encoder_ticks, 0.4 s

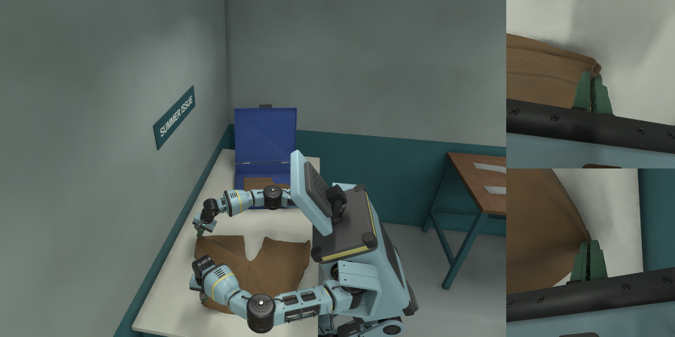R joints 121 4 -96 30 -95 68 -57, 774 -133 60, 37 0 -93, 93 -8 37, 2. L joints 122 30 -94 70 -91 84 131, 644 220 49, 6 0 -100, 100 2 6, 4. Torso joints 340. Base. Camera 304 1046 1292, 13 -82 -55, -99 -16 1
3430,2089,954,2392,965,2819,1405,2,3438,2393,982,2849,1016,3009,3540,4,340,0,0,2048

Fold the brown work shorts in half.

3438,2110,949,2438,958,2819,1432,2,3439,2396,982,2857,1013,3006,3548,1,340,0,0,2048
